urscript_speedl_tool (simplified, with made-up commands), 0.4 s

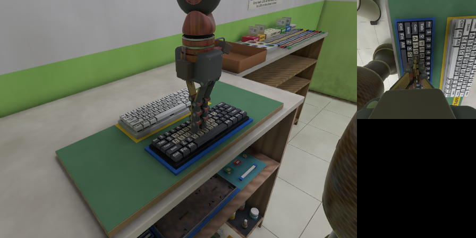R 36 296 437, 0 100 0, -67 0 74, 0. Camera 364, -2 54 84, 100 3 0

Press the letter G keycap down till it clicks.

speedl(in_tool([0.001, 0.004, -0.026, -0.01, 0.00, 0.00]), a=5)
rq_move(178)
